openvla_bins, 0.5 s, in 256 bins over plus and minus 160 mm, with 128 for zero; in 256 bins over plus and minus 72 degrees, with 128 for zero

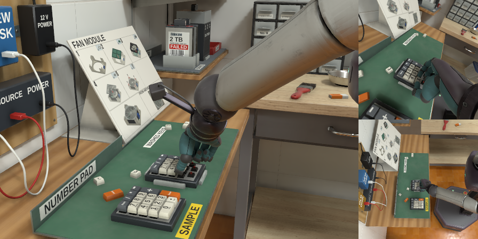R 2 103 803, -33 87 37, 20 -32 93, 6, tips 17 31 106, 18 60 108, 7 43 70, -10 40 62, -21 40 56. Base. Camera 398, 1 -95 -33

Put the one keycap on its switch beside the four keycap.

128 133 130 128 128 128 26 128 125 130 128 133 129 128 128 128 128 128 128 128 128 128 128 128 128
